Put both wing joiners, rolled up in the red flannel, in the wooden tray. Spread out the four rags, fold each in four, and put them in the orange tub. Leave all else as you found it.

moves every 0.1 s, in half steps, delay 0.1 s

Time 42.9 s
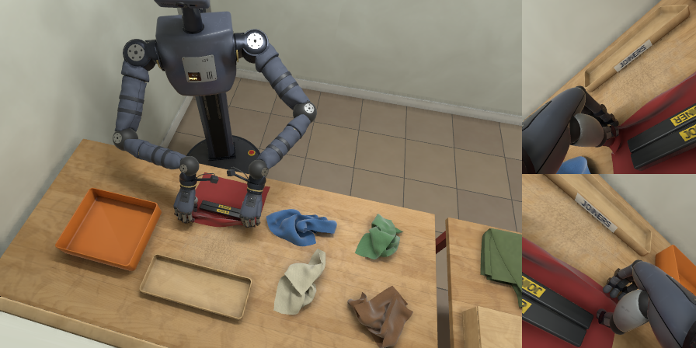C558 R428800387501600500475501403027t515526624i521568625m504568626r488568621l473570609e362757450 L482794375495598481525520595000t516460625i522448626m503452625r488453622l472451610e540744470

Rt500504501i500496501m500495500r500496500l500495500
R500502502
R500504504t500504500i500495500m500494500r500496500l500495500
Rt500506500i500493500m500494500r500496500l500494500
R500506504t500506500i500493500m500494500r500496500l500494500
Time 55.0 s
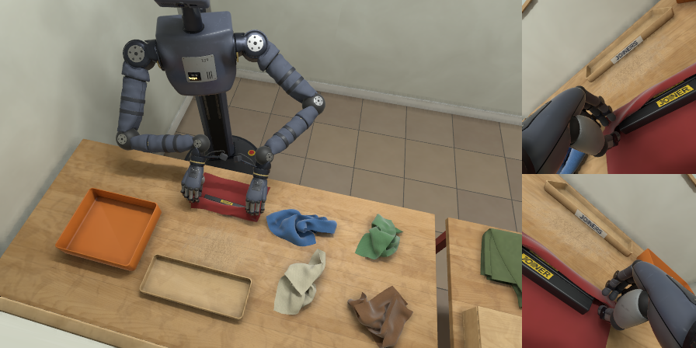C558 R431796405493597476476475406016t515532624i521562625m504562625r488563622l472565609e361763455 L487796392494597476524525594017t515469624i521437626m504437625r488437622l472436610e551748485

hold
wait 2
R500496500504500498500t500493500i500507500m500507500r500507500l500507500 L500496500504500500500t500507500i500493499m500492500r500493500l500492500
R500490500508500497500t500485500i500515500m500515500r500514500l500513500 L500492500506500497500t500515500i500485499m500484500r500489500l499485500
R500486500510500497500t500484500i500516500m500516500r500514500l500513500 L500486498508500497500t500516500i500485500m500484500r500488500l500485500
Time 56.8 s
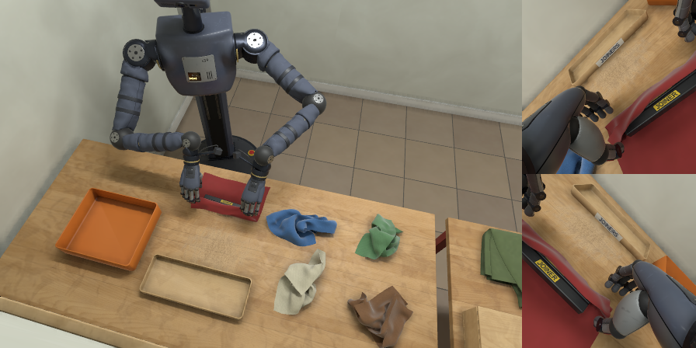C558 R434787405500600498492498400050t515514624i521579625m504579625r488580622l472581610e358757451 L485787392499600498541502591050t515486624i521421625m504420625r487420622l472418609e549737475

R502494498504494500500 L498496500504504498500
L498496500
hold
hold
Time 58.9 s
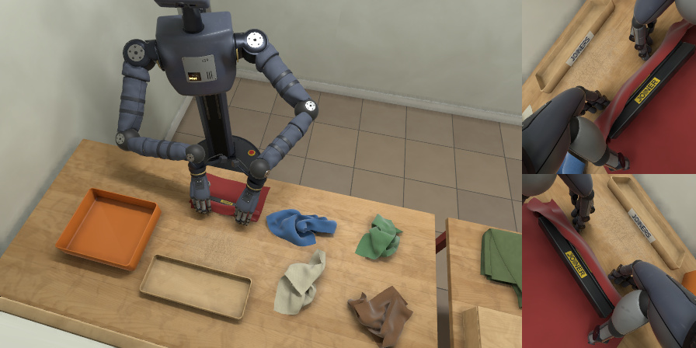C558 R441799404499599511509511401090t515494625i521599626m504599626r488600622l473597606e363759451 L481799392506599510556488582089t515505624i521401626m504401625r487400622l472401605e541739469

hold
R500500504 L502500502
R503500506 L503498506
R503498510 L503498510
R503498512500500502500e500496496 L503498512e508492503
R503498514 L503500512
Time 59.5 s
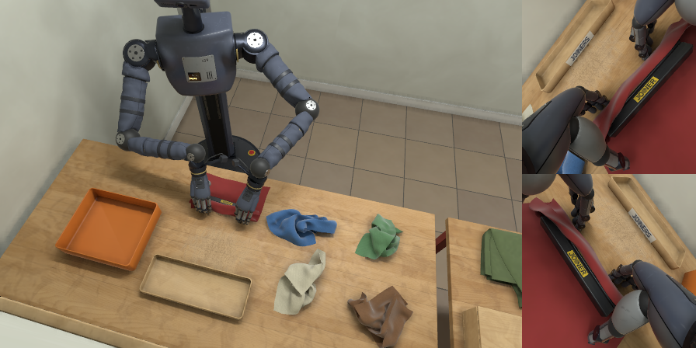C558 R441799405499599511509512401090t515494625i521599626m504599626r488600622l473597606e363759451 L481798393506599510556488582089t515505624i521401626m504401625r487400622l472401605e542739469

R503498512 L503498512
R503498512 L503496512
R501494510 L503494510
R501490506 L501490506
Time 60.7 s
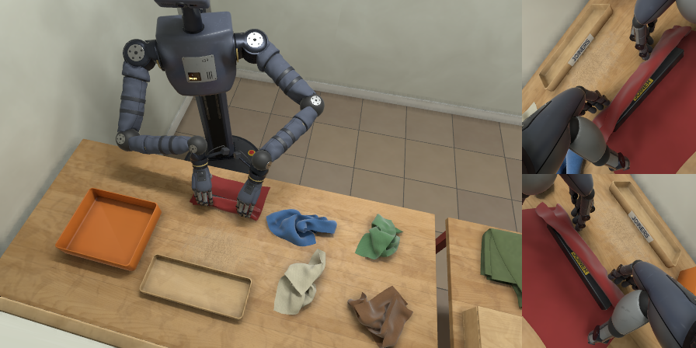C558 R443794411498599511509512401090t515494625i521600626m504599626r488600622l473597606e364758450 L483794398506599510556488582090t515505624i521400625m504401625r487400622l472401605e547736472

R503500514 L503500514i500501500
R503500514i500499500 L503500512
R503502512 L501500510
R503502508 L501500508
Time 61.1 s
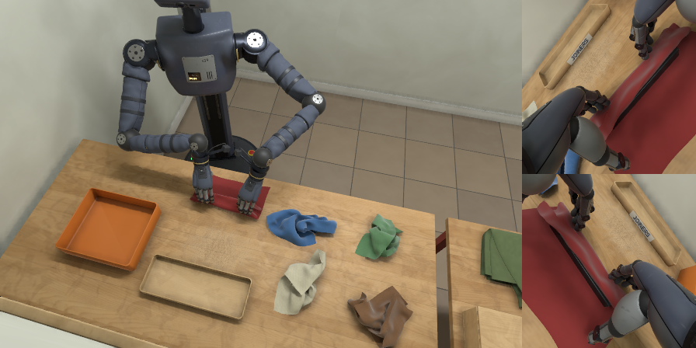C558 R444794414498599511509511401090t515494625i521600625m504599626r488600622l473597606e364759451 L483794401506599510556488582090t515505624i521401625m504401625r487400622l472401605e549736474

R501500506 L503500506
R500500504502498500500i500498500
hold
hold
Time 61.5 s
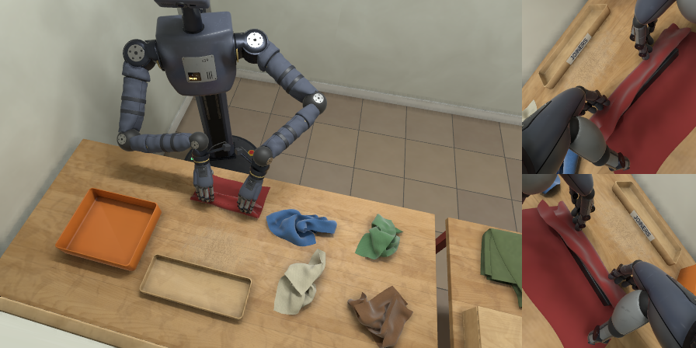C558 R444794415498599512510512401090t515494625i521600625m504599625r488600622l473598606e364759451 L484794402506599510556488582090t515505624i521401625m504401625r487400622l472401605e549736475

hold
R500494500t500507500i500490500m500492500r500492500l500492503 L500494500t500491500i500508500m500509500r500507500l501507503
R500486500t500511500i500487500m500488500r500489500l500488503 L500486500t500487500i500512500m500512500r500511500l501510504
R500480498498500500500t500510500i500487500m500488500r500489500l500488502 L498480498498500500500t500488500i500511500m500512500r500511500l500511503
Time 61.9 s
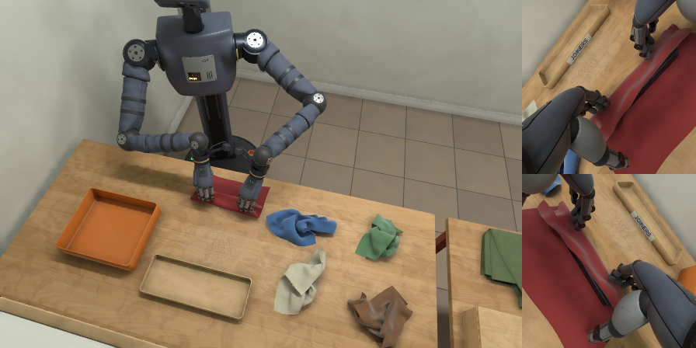C558 R444793415498599512510512401081t515498625i521593625m504595626r488595622l473592608e364759451 L484793402506599510556488582079t515500625i521406626m504406625r487404622l472405607e549736475

R500480496494500499500t500509499i500487500m500488499r500489500l499491500 L498480498494502503500t500488500i500511500m500512500r500511500l500512501
R499488494490500499500t500510500i500487501m500488500r500488500l499494499 L498486496492502505500t500488500i500511500m500512500r500511500l500509500
R499494494490500499500t500510500i500488500m500488500r500488500l499492499 L497494494493500507500t500489500i500511500m500512500r500511500l500506499
R499498494490500499500t500511500i500495500m500490500r500489500l500497500 L497498494491500507500t500490500i500511500m500510500r500512500l499507499
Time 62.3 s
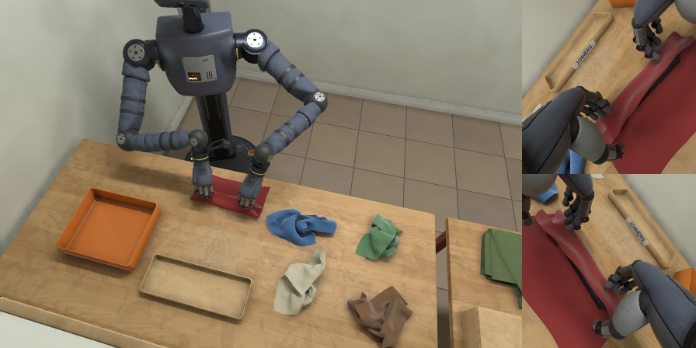C558 R444790414499600507510507401051t515511625i521576626m504579625r488580622l472579610e364758450 L483790402504600506557493582049t515485624i521421626m504421625r487419622l473421610e550735476

R497500492490500499500t500510500i500496500m500495500r500495500l500496500 L497500494491500507500t500498500i500506500m500505500r500505500l500503500
R497500492488500499500t500500499i500497500m500499500r500496500 L498500496491500507500t500498500i500504500m500503500r500505500l500504500
R499498492488500499500t500504499i500495499m500498500 L496498496491500507500i500502500m500501500
R499498494490500499500t500501500i500499500m499500500l500499500e494496499 L495498494490500505500t501490498i500506498m500503499
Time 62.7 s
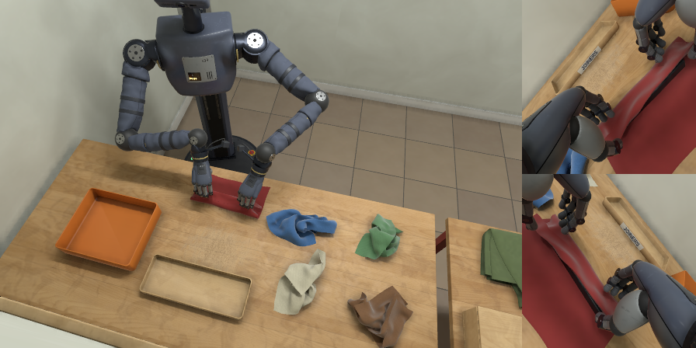C558 R443790412500600499510499401037t515519624i521570626m504572625r488572622l472574609e363759451 L482790400499600499557502582035t515479624i521429626m504429625r487428622l473426609e552736478

R499498494490500499500t500507500i500498500m500499500 L497500494490500505500t500497500i500502500m500501500
R499498492488500499500t500502500i500502500 L497500494493500507500i500498500
R499500492488500499500t500503500i500499500m500498500 L497498494493500507500t500503501m500499501
R497500492490502499500t500499500i500502500m500499500 L497498494491500507500i500498500
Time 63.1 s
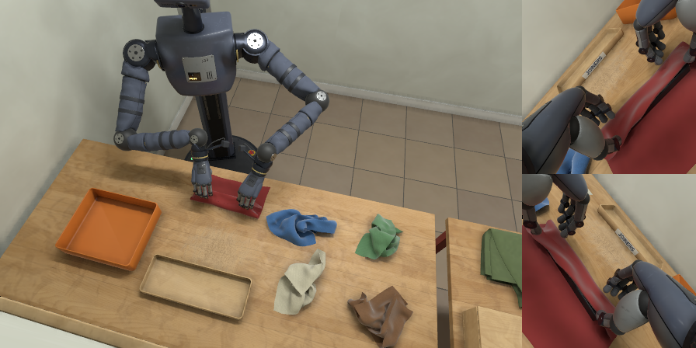C558 R444789410500600490510490401031t515524624i521569625m504571625r488571622l472573609e362758451 L481789398495600493557509582030t515476624i521431625m504430625r487429622l473427609e553738480

R497500492490500499500 L498500496491500507500t500501500
R499500494488500499500 L498500496491500507500
R499500494488500499500 L497498494490500505500
R499498492490500499500 L495498494491500507500
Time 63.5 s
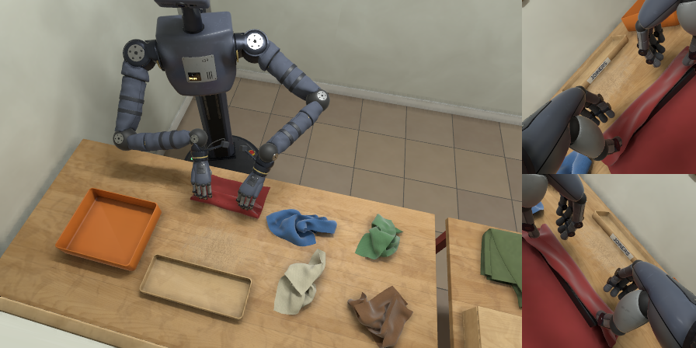C558 R443789408501598482509482402032t515523624i521570625m504570625r488571622l472573609e361759451 L481789397490598485556518581032t515477624i521430625m504430626r487429622l473427609e553739482

R499498492490500499500 L495498494491500507500
R499500494490500497500 L497500494491500507500
R499500494488500497500 L497500494491500507500
R499500492488500499500 L497500494490500505500
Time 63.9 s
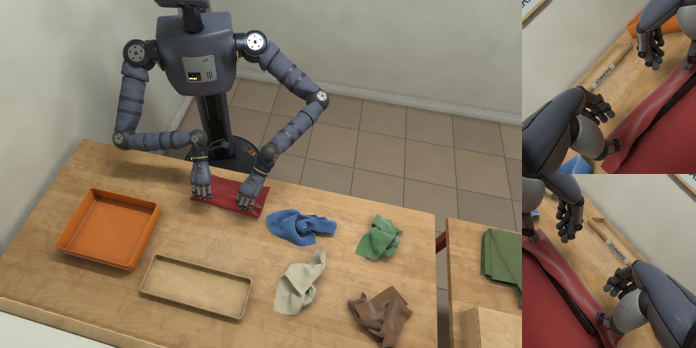C558 R443789406503597475509474404032t515523624i521570625m504570625r488571622l472573609e360759452 L480789396485597479555526579032t515477624i521430625m504430626r487429622l473427609e554741484

R499500492490500499500 L497500494492500505500
R497506494492500499500 L498506496492500505500
R497512494492500501500 L497512494494500505500
R497514494 L498514496
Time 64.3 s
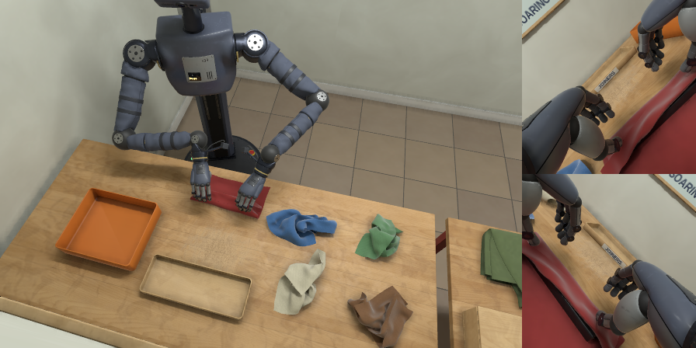C558 R443790404503595467509467406032t515523624i521570625m504570625r488571622l472573609e359760453 L479790394482595473554533577032t515477624i521430625m504430626r487429622l473427609e554743485

R500512496 L500514498498500502500
hold
L500502500
hold
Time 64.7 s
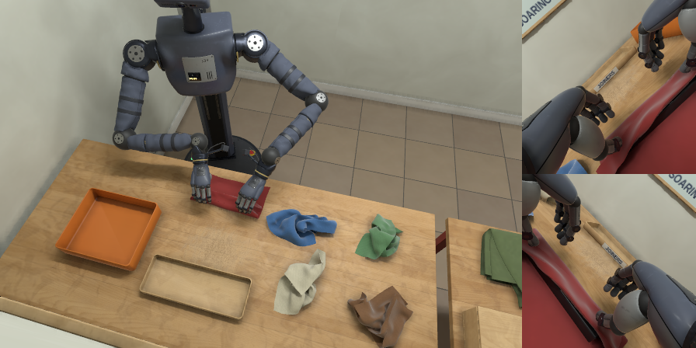C558 R443792403503594466509466406032t515523624i521570625m504570625r488571622l472573609e359761454 L479792394480594472554534577032t515477624i521430625m504430626r487429622l473427609e553744486

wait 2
R500504500e498496496 L500502500
R500506500500500498500 L500506498
R498508498 L500510498500498500500
R498510498 L498510496
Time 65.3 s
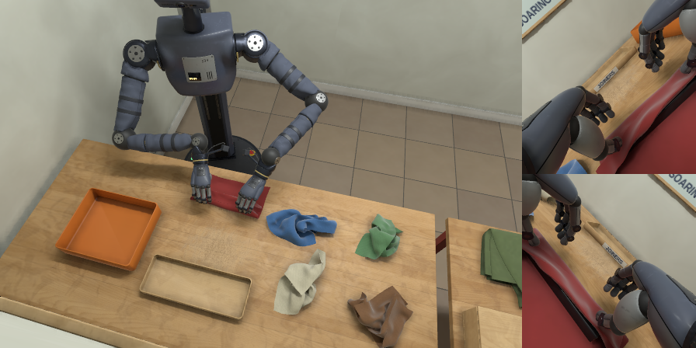C558 R443793403503594466509466406032t515523624i521570625m504570625r488571622l472573609e358761454 L479792393480594472554534577032t515477624i521430625m504430626r487429622l473427609e553745486

R498508496 L497508492e495496490
R497506490 L497504486e493494487
R497506486 L496504482
R497506484t500499501 L496504482
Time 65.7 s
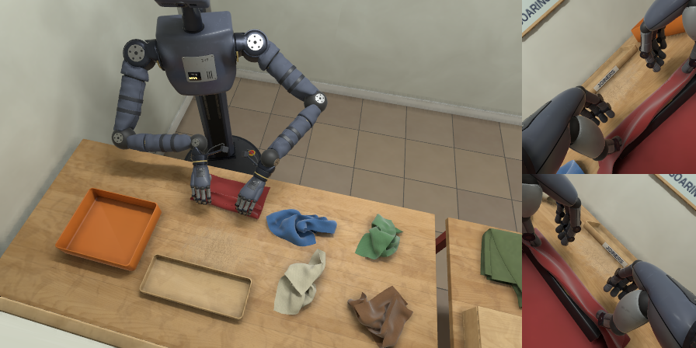C558 R443793402504594466509466406031t515524624i521570625m504570625r488571622l472573609e358761454 L479793392481594472553534577032t515476624i521430625m504430626r487429622l473427609e552745484

R495504484 L497504484
R495504486 L497504484
R497506486 L497504484
R497508486 L497504484
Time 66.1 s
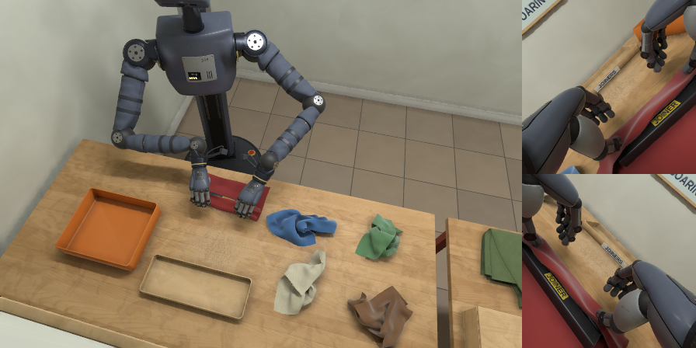C558 R442793400504594466509466406030t515525624i521570625m504570625r488571622l472573609e357760453 L478793389481594472553534577031t515476624i521430625m504430626r487429622l473427609e550745482

R497512486t499497500 L497508484t500502500
R495514486 L497510484
R495514486t499496501 L497512484
R497508488t500499500 L497514486
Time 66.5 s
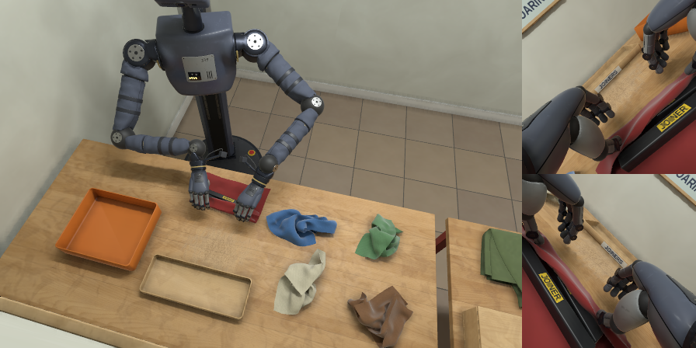C558 R441795397504594466509466406032t515524624i521570625m504570625r488571622l472573609e357760453 L477794385481594472553534577031t515476624i521430625m504430626r487429622l473427609e548745479

R499508490 L499518486t499503501
R499508490t501501500 L499522486
R499510490 L499526488
R499510490 L499528492t498505502
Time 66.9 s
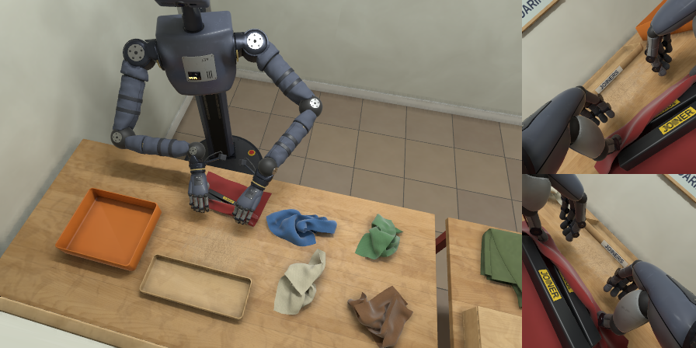C558 R441797395504594466509466406033t515523624i521570625m504570625r488571622l472573609e357760454 L476794383480594471553535577029t516474623i521430625m504430626r487429622l473427609e546744477

R499510492 L499530494t498507502
R499508492 L499532494t499509502
Lt499511502
Lt499511502
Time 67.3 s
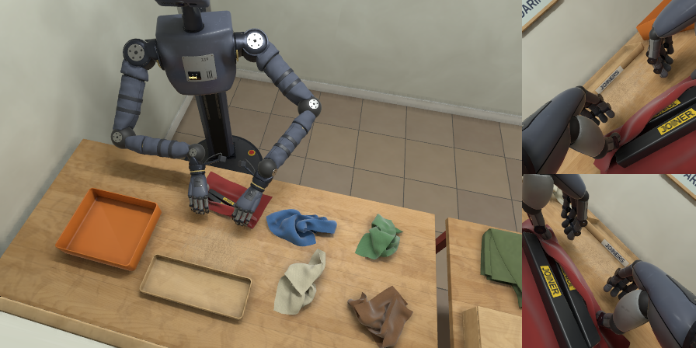C558 R440798394504594466509466407032t515523625i521570625m504570625r488571622l472573609e357760454 L476795382481594471553535577027t515472624i521430625m504430626r487429622l473427609e545745476

R500502498
Lt500503500
Rt499500499 Lt500501500
R500498500t499494499i500505500m500506500r500506500l500505500 L502500500t501506499i500495500m500495499r500495500l500495500
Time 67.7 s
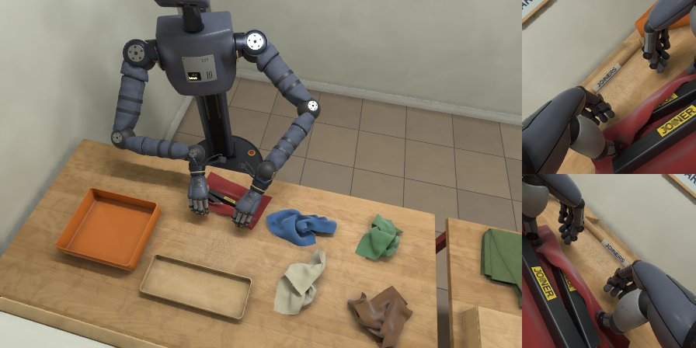C558 R440798394504594466509466406031t516524625i521570625m504570625r488571622l472573609e357760454 L476798381481594472553534577036t514481625i521430625m504430626r487429622l473427609e545746476

R500486500t499483499i500514500m500514500r500513500l500513500 L502488500t501516499i500486500m500486500r500487500l500487500
R500474500t499481500m500513500r500513500 L504474500500500500500t501517499m500487500r500487500l500490500
R496462500502502500500t500490500e497482486 L504462500502498498500l500494499
R492458501506502499500t500499500 L508458497506498495500t500500499l500497499
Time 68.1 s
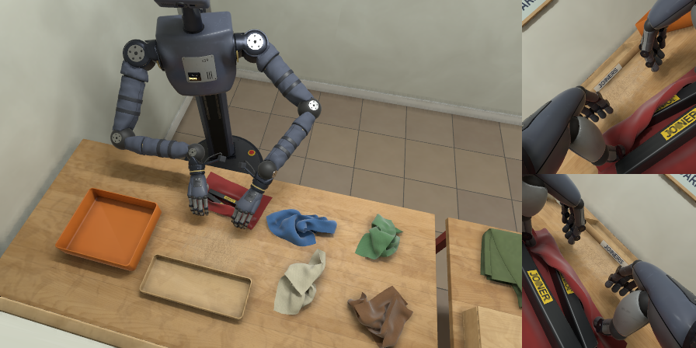C558 R440796394504594466509466406057t515510624i521582625m504582625r488582622l472585610e357760453 L476795381481594472553534578060t515493624i521418625m504418626r487418622l472416610e546745476

R486464501512504501500l500501500 L515464493510496495500t500495500
R480472502516506501500 L521470490513494493500
R478476504516508501500 L523476490515492491500
R478476502516508501500 L523476490515492491500
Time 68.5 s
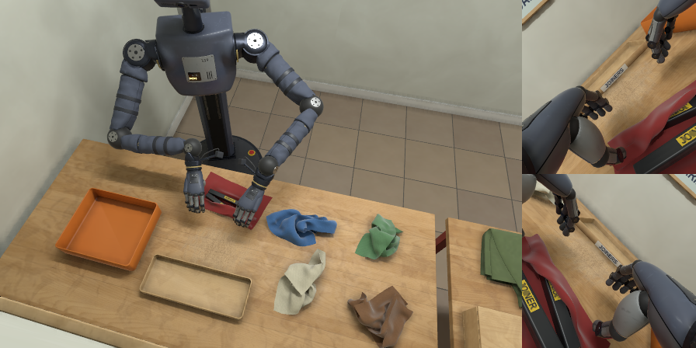C558 R437788394503596473506473404060t514509624i521584625m504584625r488585622l472587609e356756451 L479788380485596478552527581061t515492624i521416625m504416625r487415622l472413609e547740474

R478476502518508500500 L523478490515492491500t500499500
R478478502518506500500 L523478490513494491500
R480478502516506501500 L523478490513494491500
R480478502516508501500 L523478490513492493500
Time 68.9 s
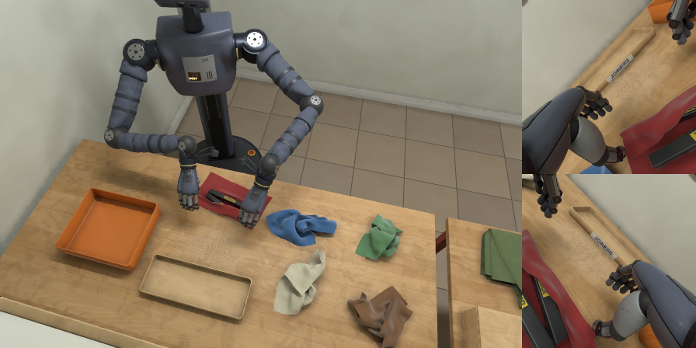C558 R433783395501599486501486401060t514509624i521584625m504584625r488585622l472587609e355753449 L485783378493599488549514586060t515491624i521416625m504416625r487415622l472413609e546735471

R480480504514506501500 L521480490513494493500
R484484501512506501500 L517484492511494493500
R488486501510504501500 L512488495508496495500
R492490501508502501500 L510490495506498495500
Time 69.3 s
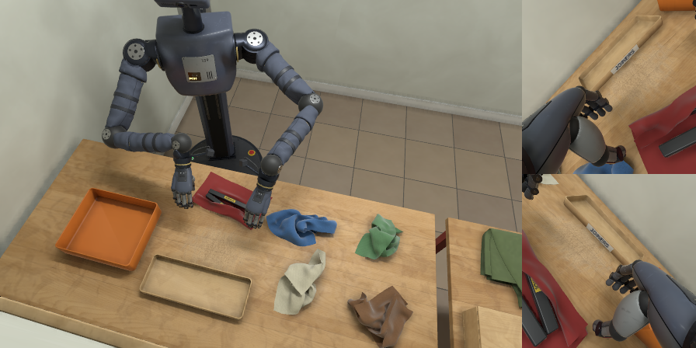C558 R429779396500600496496496400060t514509624i521584625m504584625r488585622l472587609e354750448 L490779377499600497545503589060t515491624i521416625m504416625r487415622l472413609e544730467

hold
R498500500
hold
hold
R500506500496500500500
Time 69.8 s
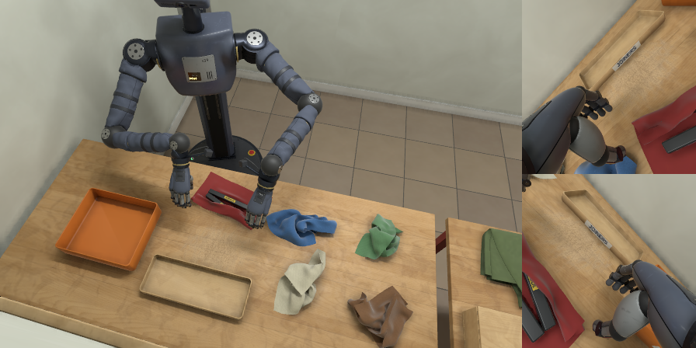C558 R427778396500600500495500400060t514509624i521584625m504584625r488585622l472587609e354749447 L491778376501600500544500590060t515491624i521416625m504416625r487415622l472413609e543729466

R498514498492500501500e492500503
R498520498490500501500
R496522496486500499500
R498528498486500499500
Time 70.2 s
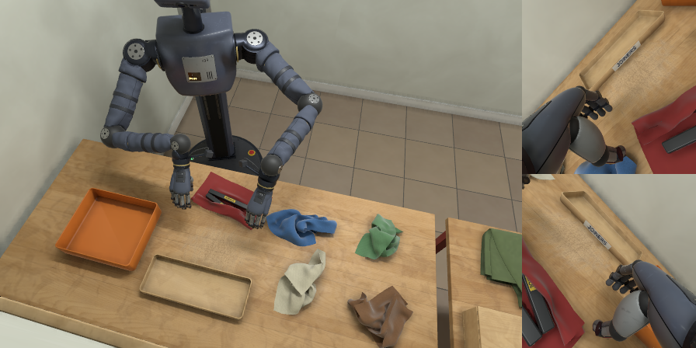C558 R427780396499600495495495400060t514509624i521584625m504584625r488585622l472587609e353750448 L491778376501600500544500590060t515491624i521416625m504416625r487415622l472413609e543729466

R498528496484500501500
R498530496484500501500
R496530496484500501500
R496534496486500501500
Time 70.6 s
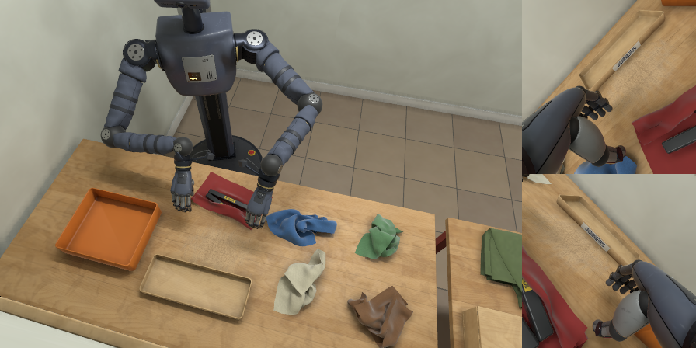C558 R427786394499599484495484401060t514509624i521584625m504584625r488585622l472587609e351753451 L491778376501600500544500590060t515491624i521416625m504416625r487415622l472413609e543729466

R498534496488500499500
R498536498
R498534500
R500528500
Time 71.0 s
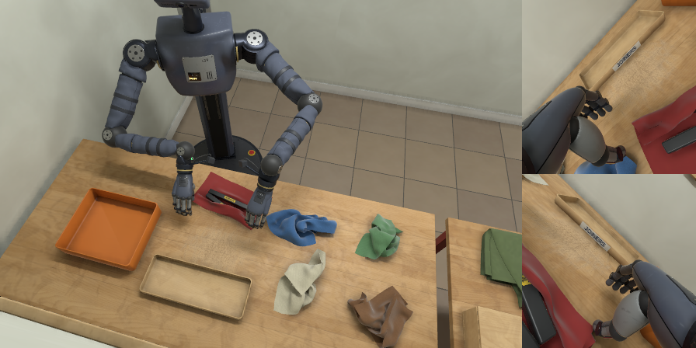C558 R426794393499597476495476403060t514509624i521584625m504584625r488585622l472587609e350757454 L491778376501600500544500590060t515491624i521416625m504416625r487415622l472413609e543729466

R502518500498500500500
R500510500
Rt501500501
hold
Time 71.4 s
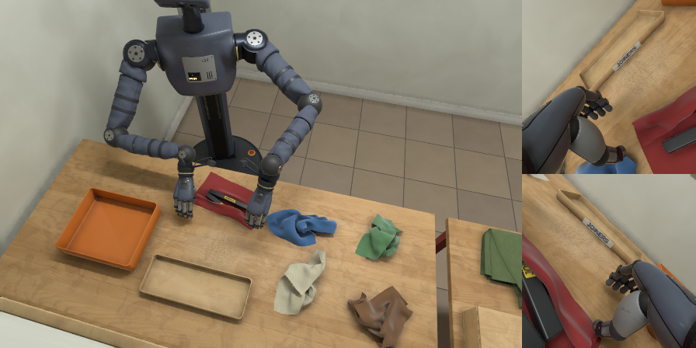C558 R426798393499597475495475403060t515509624i521584625m504584625r488585622l472587609e350759455 L491778376501600500544500590060t515491624i521416625m504416625r487415622l472413609e543729466

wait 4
R500502500t499499500
hold
Rt499498500
hold
Rt499498499
R500502500
hold
R500502500
hold
hold
R498502498
R493502489t500498501
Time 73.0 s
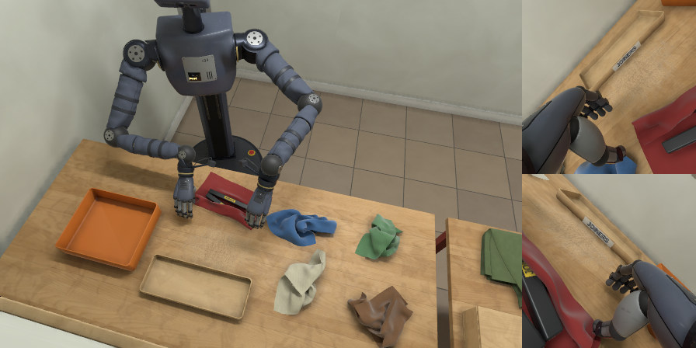C558 R426798393499597475495475403060t515509624i521584625m504584625r488585622l472587609e350759455 L491778376501600500544500590060t515491624i521416625m504416625r487415622l472413609e543729466

R490500481
R488500479
R488500479t499501500
R488498479
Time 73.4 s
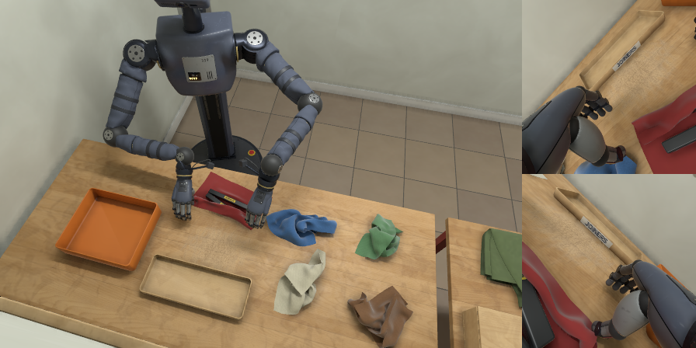C558 R424798390499597475495475403062t515507625i521584625m504584625r488585622l472587609e350758455 L491778376501600500544500590060t515491624i521416625m504416625r487415622l472413609e543729466

R488498479t499502500
R490498479
R490498479t500501500
R490498479
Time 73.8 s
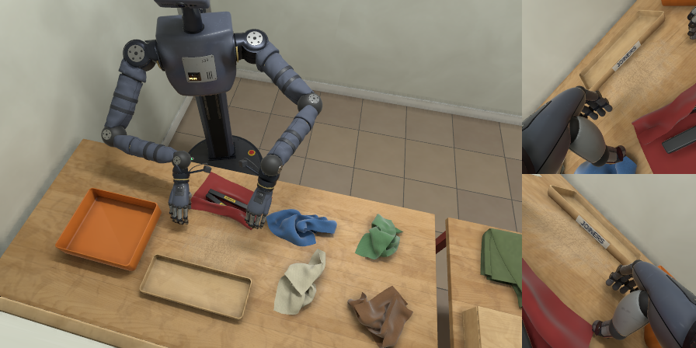C558 R422798386499597475495475403061t514509625i521584625m504584625r488585622l472587609e349757455 L491778376501600500544500590060t515491624i521416625m504416625r487415622l472413609e543729466

R488500481
R488500481
R490502479
R490502479
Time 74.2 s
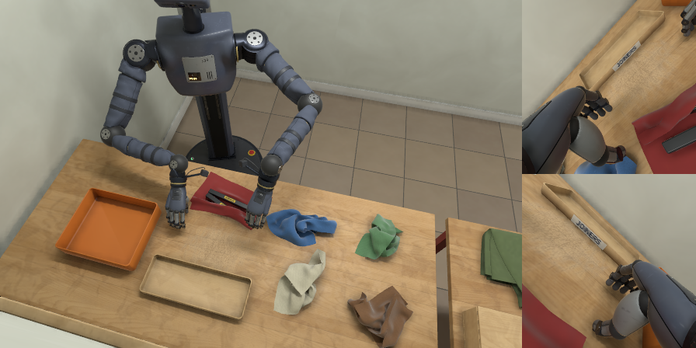C558 R420798382499597475495475403060t514509625i521584625m504584625r488585622l472587609e348756454 L491778376501600500544500590060t515491624i521416625m504416625r487415622l472413609e543729466

R490502479
R488502479
R488500481
R488500481
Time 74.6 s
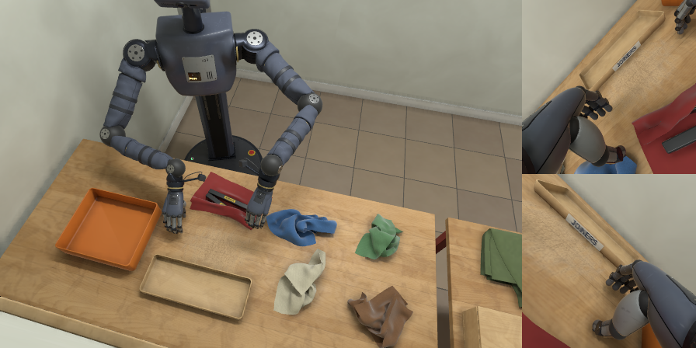C558 R418798377499597475495475403060t515509625i521584625m504584625r488585622l472587609e348755453 L491778376501600500544500590060t515491624i521416625m504416625r487415622l472413609e543729466

R490500483t501501500
R495500490
hold
hold
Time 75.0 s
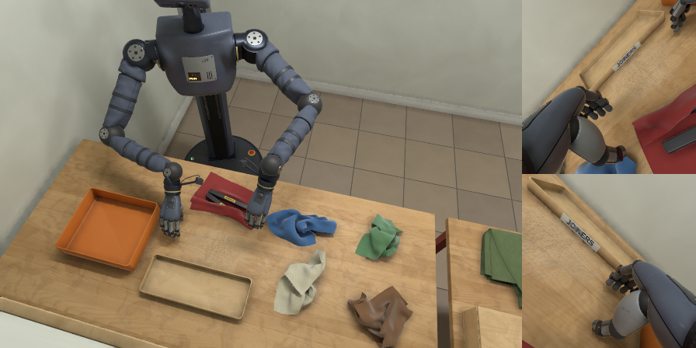C558 R416798374499597475495475403060t515509625i521584625m504584625r488585622l472587609e348755453 L491778376501600500544500590060t515491624i521416625m504416625r487415622l472413609e543729466

R505490506
R511482515
R522482526
R529488534
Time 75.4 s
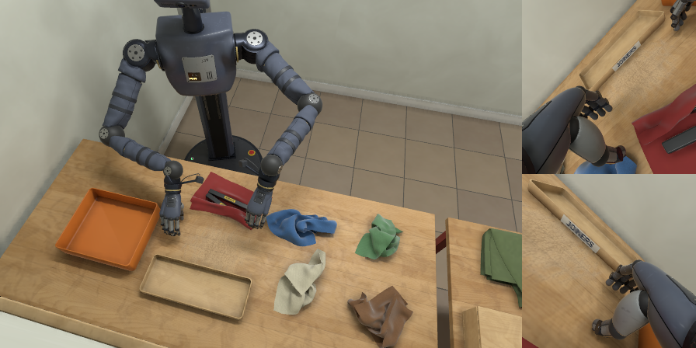C558 R417796375499597475495475403060t515510625i521584625m504584625r488585622l472587609e348754453 L491778376501600500544500590060t515491624i521416625m504416625r487415622l472413609e543729466

R534496539
R534500539
R534506539
R529512538
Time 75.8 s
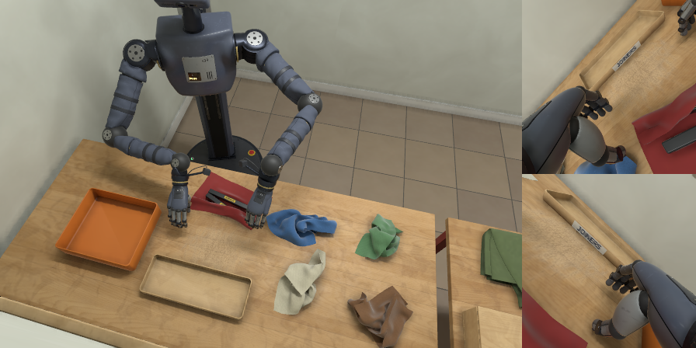C558 R423795383499597475495475403060t515510625i521584625m504584625r488585622l472587609e351757453 L491778376501600500544500590060t515491624i521416625m504416625r487415622l472413609e543729466

R518516526
R509516513e506502499
Re502498498
hold
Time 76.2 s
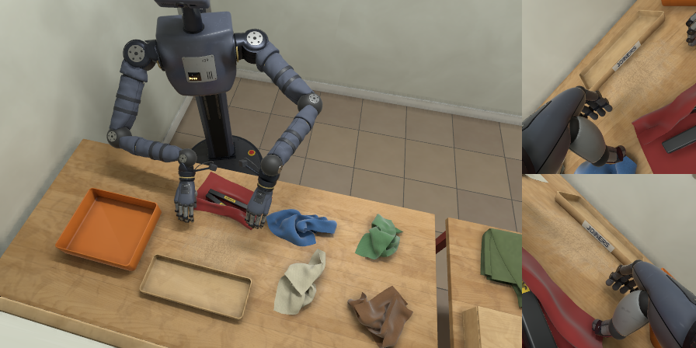C558 R428798389499597475495475403060t515510625i521584625m504584625r488585622l472587609e353759454 L491778376501600500544500590060t515491624i521416625m504416625r487415622l472413609e543729466

Rt500499500
hold
Rt499499500
R500504498
hold
R498506500500500502500
hold
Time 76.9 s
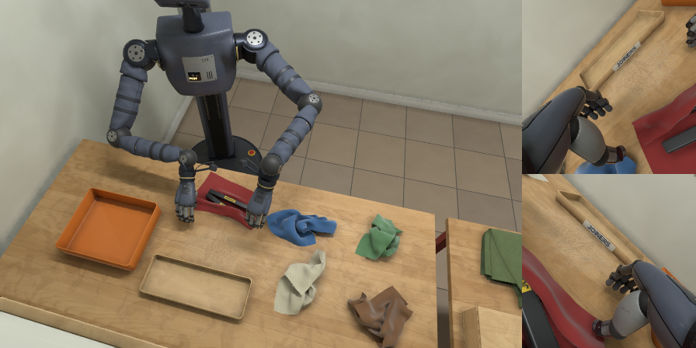C558 R428798389499597475495475403060t515509624i521584625m504584625r488585622l472587609e353759454 L491778376501600500544500590060t515491624i521416625m504416625r487415622l472413609e543729466

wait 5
R498506496t499498500
R493506491
R491506487
R491506485
